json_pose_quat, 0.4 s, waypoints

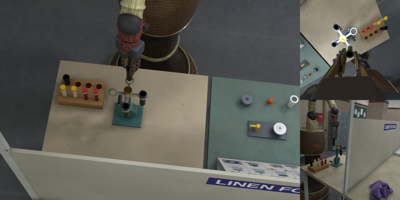R 514 118 314, 0 0 -100, -15 -99 0, 26. Camera 1308 532 1908, -40 -16 -90, -45 89 4
{"arm": {"position": [0.514, 0.118, 0.314], "rotation": [0.000, -0.997, 0.077, -0.002], "gripper": 0.026}}

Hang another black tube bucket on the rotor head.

{"arm": {"position": [0.514, 0.117, 0.281], "rotation": [0.004, -0.997, 0.077, -0.002], "gripper": 0.017}}
